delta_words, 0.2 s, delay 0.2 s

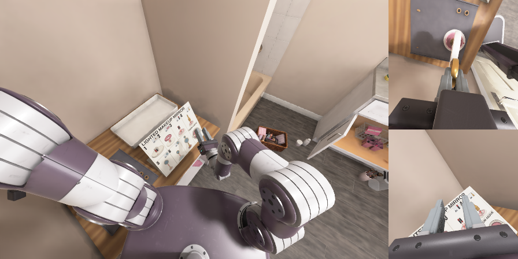R 34 610 426, -39 -9 92, 83 39 39, 36. L -417 518 161, -1 100 1, 87 1 -49, 11. Base. Camera 939, 0 81 58, 100 0 0

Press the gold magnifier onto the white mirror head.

R right 0 L left 1 down 1 near 1 tipaway 0 close 11
